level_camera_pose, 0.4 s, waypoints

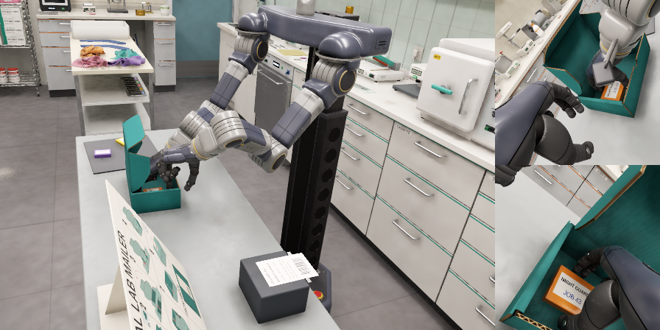R -236 640 1026, -5 100 -2, -94 -5 -33, 66, tips 15 6 124, 24 87 126, 6 87 126, -10 41 61, -21 39 55. L -145 524 905, -15 99 7, 89 17 -43, 44, tips 15 -18 124, 24 -76 125, 6 -77 125, -10 -41 66, -22 -39 60. Base. Camera 1519, 3 46 89, 100 -7 0
R441660506495600498406495467066t500500500i500500500m500500500r500500500l500500500 L464631476485599507589517457044t500500500i500500500m500500500r500500500l500500500 B500500500

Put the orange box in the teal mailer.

R441658507495600498406495467077t499491500i500507500m500507500r500500505l500500504 L464631476485599508589517457044t500501500i499501501
